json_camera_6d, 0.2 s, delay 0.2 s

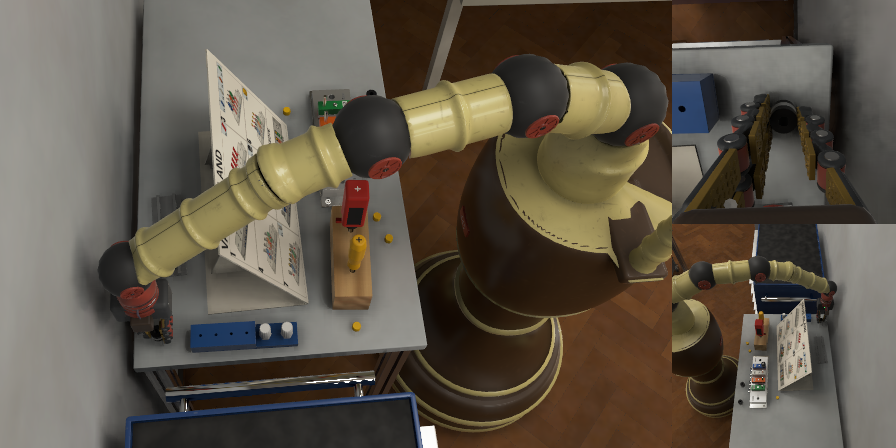R -330 194 1285, -7 45 89, -99 7 -11, 23. Base. Camera 1280, 7 -46 -89
{"arm": {"position": [-0.330, 0.194, 1.285], "rotation": [0.111, 0.888, -0.446, -0.991, 0.067, -0.115], "gripper": 0.023}, "base": [0.000, 0.000, 0.000]}

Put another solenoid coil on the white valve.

{"arm": {"position": [-0.329, 0.188, 1.275], "rotation": [0.111, 0.889, -0.445, -0.991, 0.067, -0.113], "gripper": 0.015}, "base": [0.000, 0.000, 0.000]}
